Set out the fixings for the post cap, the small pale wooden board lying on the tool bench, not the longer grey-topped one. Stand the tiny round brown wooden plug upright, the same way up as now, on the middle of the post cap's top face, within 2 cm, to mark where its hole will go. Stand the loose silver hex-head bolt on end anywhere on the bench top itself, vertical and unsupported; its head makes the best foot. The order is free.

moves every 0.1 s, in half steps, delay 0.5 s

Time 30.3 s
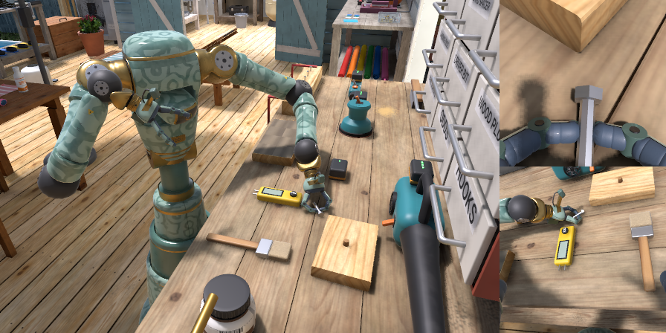C532 R463586434582558503484527405083t500450596i500549597e392612424 L546651441516570430403500477004t500509583i500494584e538602532

L508480506528516489500t500498499
L509482508530518488500
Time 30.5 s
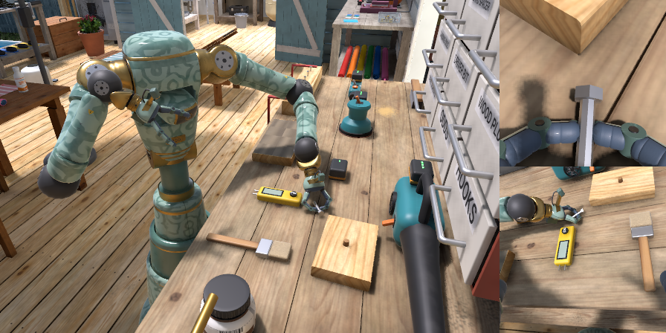C532 R463586434582558503484527405083t500450596i500549597e392612424 L546649441516570430402500478004t500509584i500494584e539600532

L509482508529518486500
L509484508527518487500
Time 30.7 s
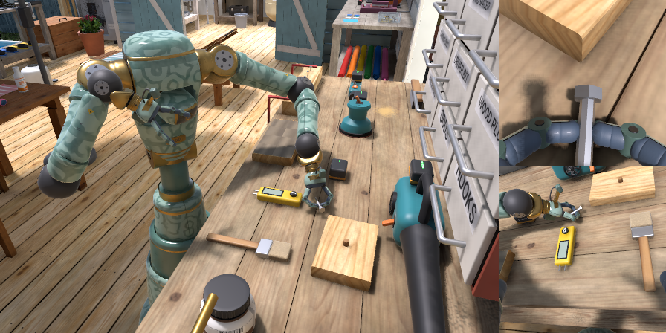C532 R463586434582558503484527405083t500450596i500549597e392612424 L547646442516573433402504481004t500509584i500494584e540597531

L511486509528518489500
L514486510530518488500
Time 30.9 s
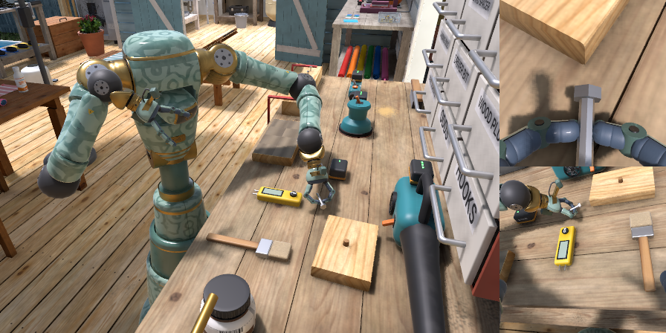C532 R463586434582558503484527405083t500450596i500549597e392612424 L548644442515578440401509487005t500510584i500494584e541596529

L514488510529518486500
L514490510529518486500
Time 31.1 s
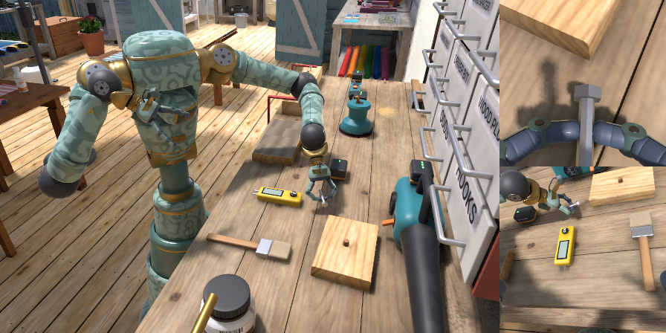C532 R463586434582558503484527405083t500450596i500549597e392612424 L549642443515584448401515495005t500509584i500494584e541595527

L514490510530518488500
L514492510528516489500
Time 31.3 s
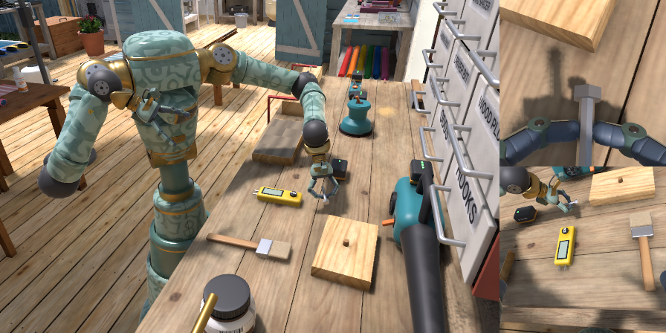C532 R463586434582558503484527405083t500450596i500549597e392612424 L551641444516589458402521506005t500509584i500494584e542594525

L515494512527516487500
L516494511529518486500
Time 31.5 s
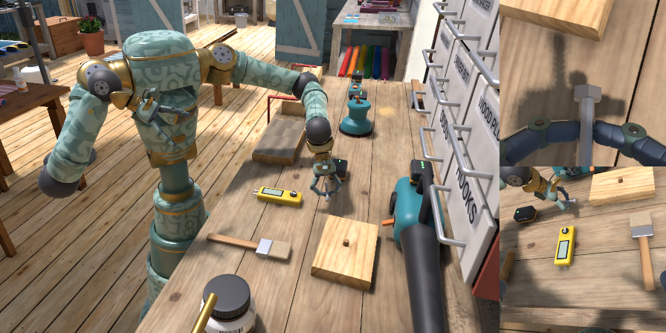C532 R463586434582558503484527405083t500450596i500549597e392612424 L552640445518592464404524513005t500509584i500494584e542594523

L514496510529518486500
L514498510527518487500
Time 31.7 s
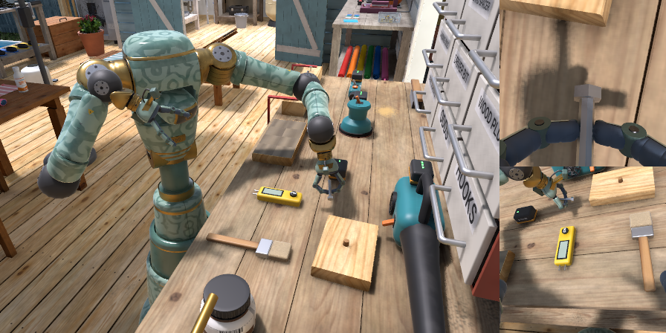C532 R463586434582558503484527405083t500450596i500549597e392612424 L554639446521595476407527525005t500509584i500494584e542593520

L514500510528518489500
L514500510530518488500
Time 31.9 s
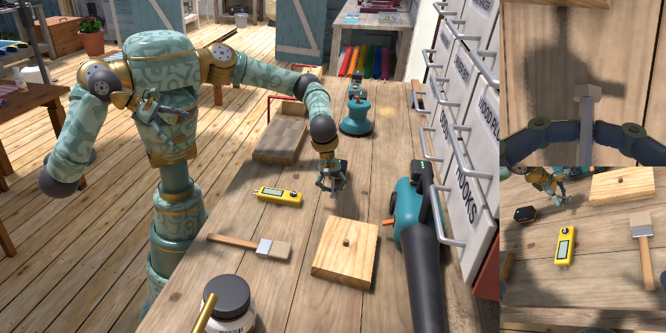C532 R463586434582558503484527405083t500450596i500549597e392612424 L556638448524596484410528534005t500509584i500494584e542593518

L512502511529518486500
L511502509527518487500
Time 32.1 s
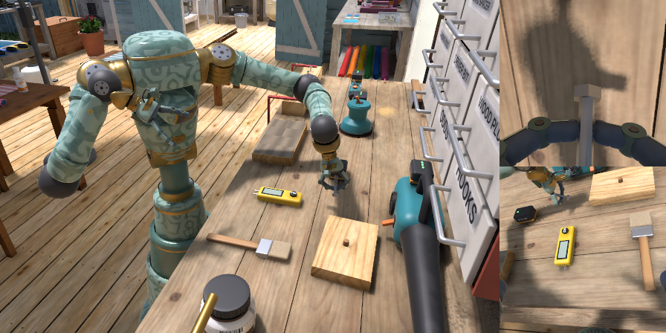C532 R463586434582558503484527405083t500450596i500549597e392612424 L558638448527596491413528541005t500509584i500494584e542593515

L511504509527518487500
L509506509529518486500
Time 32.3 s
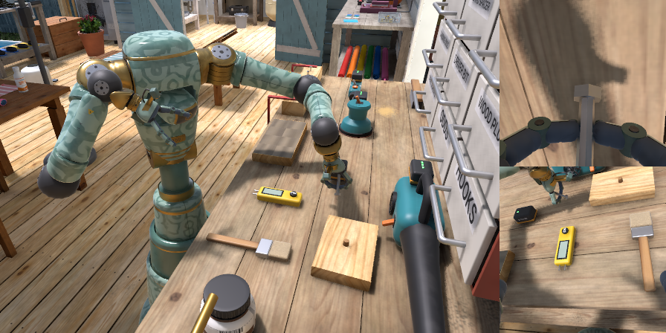C532 R463586434582558503484527405083t500450596i500549597e392612424 L560638450532595499418528550005t500509584i500494584e542593513

L507506508529516486500
L506506506528516489500
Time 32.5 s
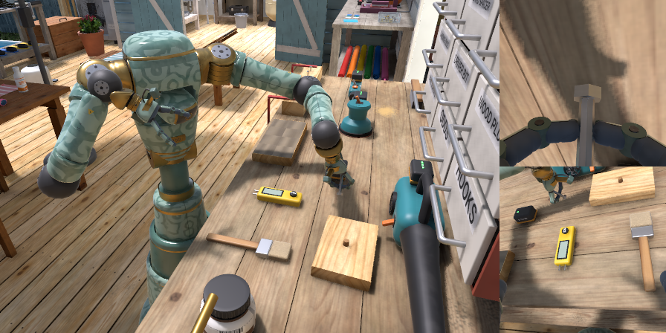C532 R463586434582558503484527405083t500450596i500549597e392612424 L561638451536593507423525558005t500509584i500494584e542593510

L506508504528518489500
L504510505527518487500
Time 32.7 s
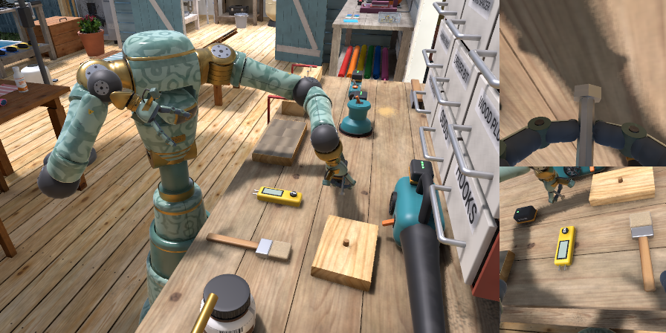C532 R463586434582558503484527405083t500450596i500549597e392612424 L563639452543589516430522568005t500509584i500494584e541593508

L501510504527516487500
L501510502524514490500e493500479
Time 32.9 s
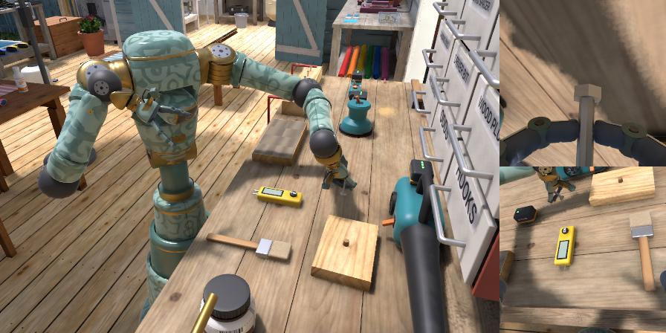C532 R463586434582558503484527405083t500450596i500549597e392612424 L564640453548585521435519573005t500509584i500494584e541593506

L499508503516510492500
L499504503511508494500
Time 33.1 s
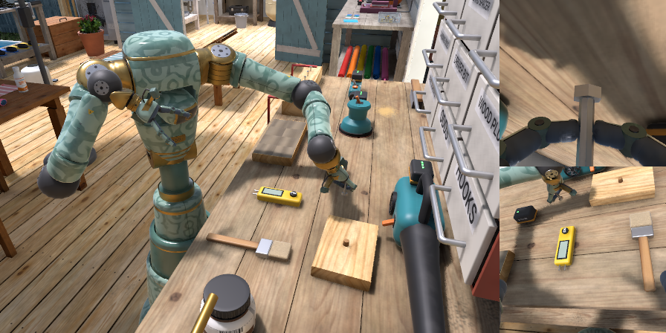C532 R463586434582558503484527405083t500450596i500549597e392612424 L565641453553581526440513579005t500509584i500494584e540594504

hold
hold
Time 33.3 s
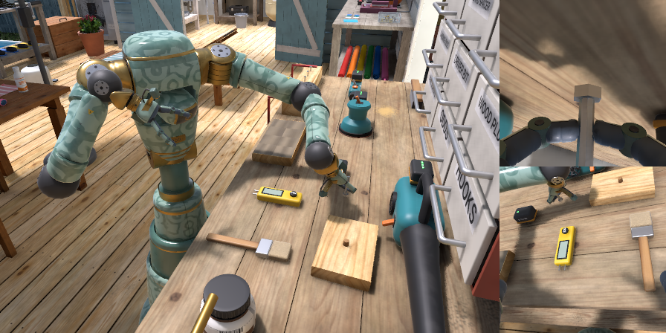C532 R463586434582558503484527405083t500450596i500549597e392612424 L566642454559575531446508584005t500509584i500494584e539595501

hold
L498510501
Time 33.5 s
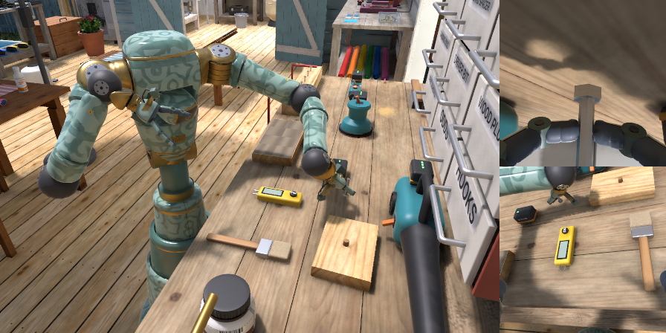C532 R462586434582558503484527405083t500450596i500549597e392612424 L566643454563570534451502587005t500509584i500494584e539595500

L499520503
L497520503
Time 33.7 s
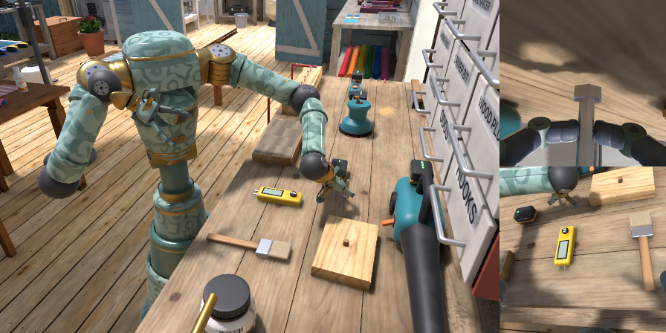C532 R462586434582558503484527405083t500450596i500549597e392612424 L566644454565567535453500588005t500509584i500494584e539595499

L497512503
L498504501
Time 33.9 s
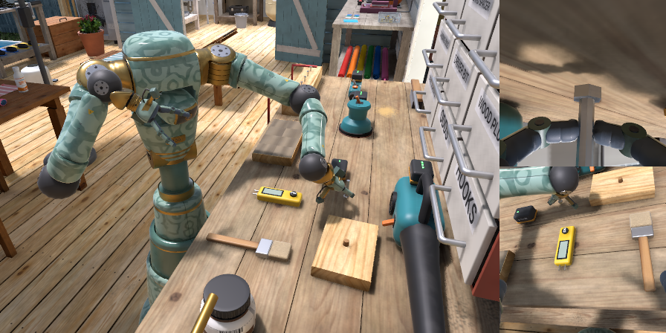C532 R462586434582558503484527405083t500450596i500549597e392612424 L566644454565568535453500588005t500509584i500494584e539595499

hold
hold
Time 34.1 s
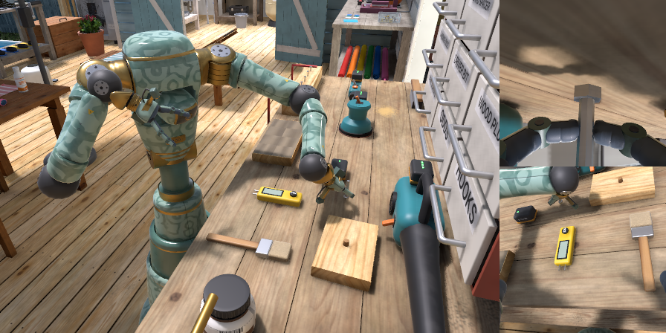C532 R462586434582558503484527405083t500450596i500549597e392612424 L567645454565568535453500588005t500509584i500494584e538596499

Lt500497498i500504499
Lt500497499i500503499
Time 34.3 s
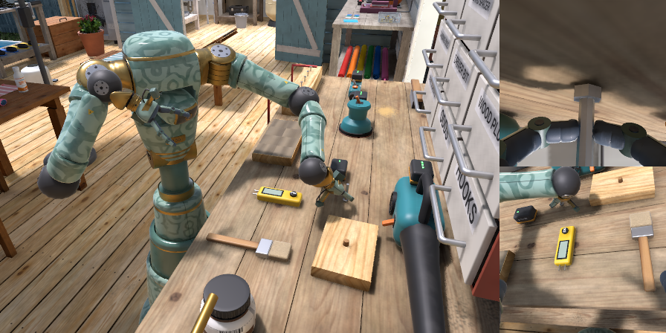C532 R462586434582558503484527405083t500450596i500549597e392612424 L566647454565568535453500588004t500509584i500494584e538597499

Lt500499500i500501500
Lt500501500i500499500
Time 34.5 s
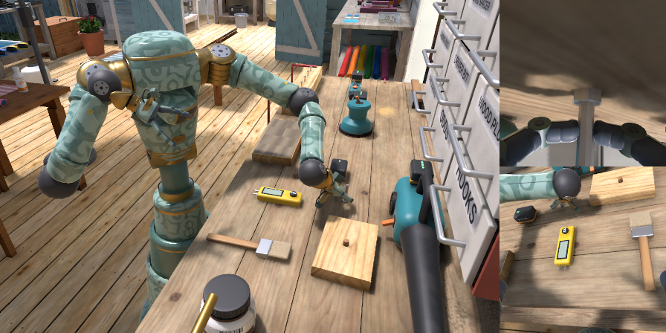C532 R462586434582558503484527405083t500450596i500549597e392612424 L566648454565568535453500588004t500509584i500494584e538597498

Lt500504500i500497500
Lt500506500i500495499
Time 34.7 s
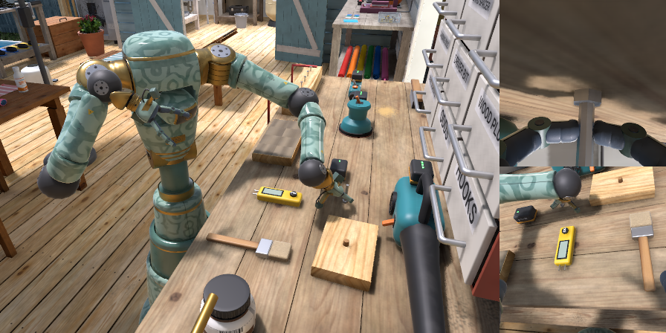C532 R462586434582558503484527405083t500450596i500549597e392612424 L566648454565568535453500588004t500509584i500494584e538597498

Lt500506500i500492500
L499498503t500502500i500494500
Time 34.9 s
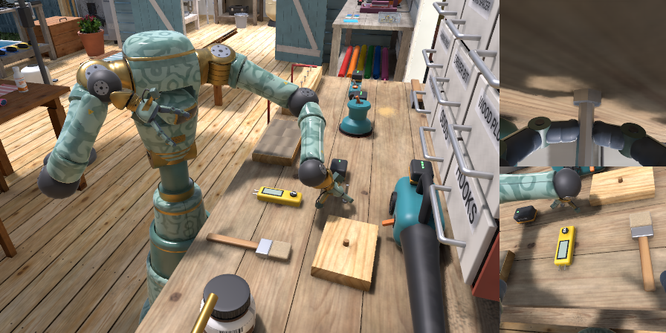C532 R462586434582558503484527405083t500450596i500549597e392612424 L566648454565568535453500588005t500509584i500494585e538597498

hold
L496496501t500503500i500495500
L489488497t500515501i500484502
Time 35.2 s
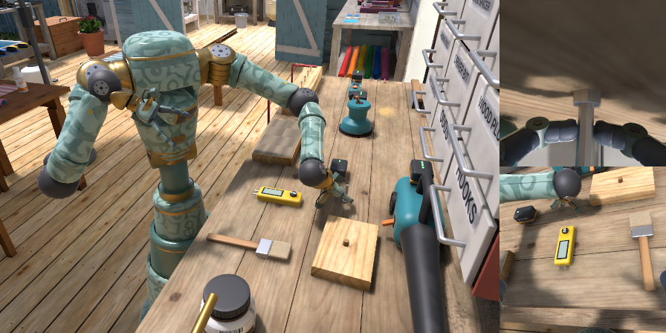C532 R463586434582558503484527405083t500450596i500549597e392612424 L566648454565568535453500588010t500513584i500491584e538597498

L480478492t500515502
L470464485
